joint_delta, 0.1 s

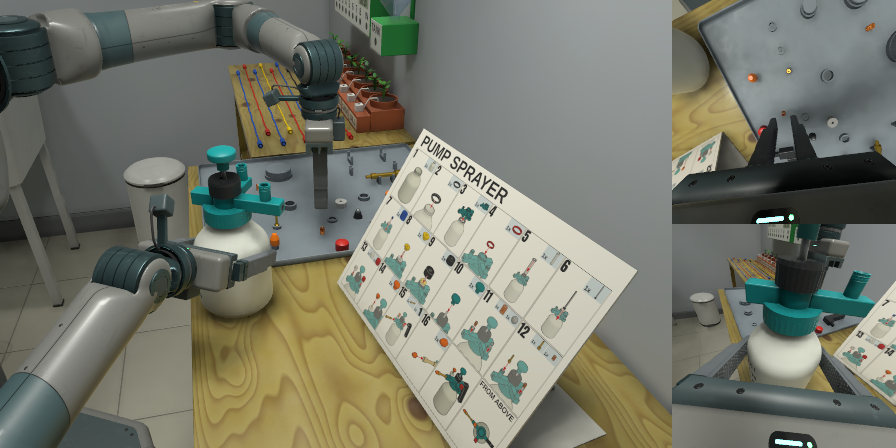R joints 56 23 -77 119 -118 38 -1, 456 189 93, 2 91 -42, 100 -2 0, 117. L joints 88 68 -91 112 88 -88 -119, 529 418 84, 0 0 -100, -30 95 0, 25. Torso joints 629. Base. Camera 836 -485 593, -25 82 -51, 96 29 0

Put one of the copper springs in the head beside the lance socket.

R500500500499502499499490 L481500495501484520502500 B500500500
